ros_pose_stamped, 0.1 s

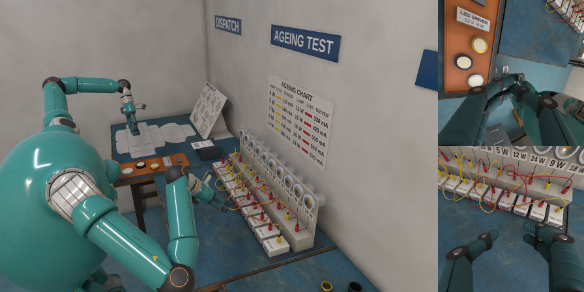R 462 -229 159, 66 7 -75, 17 -98 6, 40, tips 0 -29 145, 12 28 147, -12 28 147. L 360 395 230, -2 -51 -86, -3 -86 51, 0, tips 0 5 144, 12 -3 146, -12 -3 146. Base. Camera 36 -984 824, 44 78 -45, 86 -51 -3
right_pose: {position: {x: 0.4618, y: -0.2287, z: 0.1594}, orientation: {x: -0.930, y: -0.093, z: -0.355, w: 0.002}}
right_gripper: {position: 0.0398}
right_thumb: {thumb_x: 0.0000, thumb_y: -0.0289, thumb_z: 0.1452}
right_index: {index_x: 0.0115, index_y: 0.0280, index_z: 0.1467}
right_middle: {middle_x: -0.0115, middle_y: 0.0280, middle_z: 0.1465}
left_pose: {position: {x: 0.3601, y: 0.3952, z: 0.2300}, orientation: {x: 0.964, y: -0.017, z: -0.007, w: 0.265}}
left_gripper: {position: 0.0000}
left_thumb: {thumb_x: 0.0000, thumb_y: 0.0054, thumb_z: 0.1444}
left_index: {index_x: 0.0115, index_y: -0.0028, index_z: 0.1459}
left_middle: {middle_x: -0.0115, middle_y: -0.0026, middle_z: 0.1462}
base: {forward: 0.0000, left: 0.0000, turn_left: 0.000}

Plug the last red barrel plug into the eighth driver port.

right_pose: {position: {x: 0.4609, y: -0.2260, z: 0.1658}, orientation: {x: -0.946, y: -0.095, z: -0.311, w: 0.001}}
right_gripper: {position: 0.0400}
right_thumb: {thumb_x: 0.0000, thumb_y: -0.0292, thumb_z: 0.1453}
right_index: {index_x: 0.0115, index_y: 0.0284, index_z: 0.1468}
right_middle: {middle_x: -0.0115, middle_y: 0.0281, middle_z: 0.1461}
left_pose: {position: {x: 0.3600, y: 0.3952, z: 0.2300}, orientation: {x: 0.964, y: -0.017, z: -0.006, w: 0.265}}
left_gripper: {position: 0.0005}
left_thumb: {thumb_x: 0.0000, thumb_y: 0.0041, thumb_z: 0.1444}
left_index: {index_x: 0.0115, index_y: -0.0025, index_z: 0.1451}
left_middle: {middle_x: -0.0115, middle_y: -0.0022, middle_z: 0.1456}
base: {forward: 0.0000, left: 0.0001, turn_left: 0.000}
